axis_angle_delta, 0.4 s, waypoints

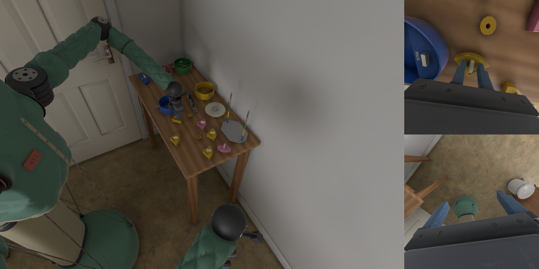R 761 -307 326, 0 0 -100, 0 -100 0, 110. L 604 525 40, 0 0 -100, 40 -92 0, 26. Base. Camera 672 -508 1129, 5 63 -78, 100 -6 2

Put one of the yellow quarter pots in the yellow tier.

right position: 0.0 0.0 0.0; rotation: 0.92 -0.38 -0.01 0.1
left position: -0.1 0.0 -0.1; gripper: 0.0
base: 0.0 0.0 0.0
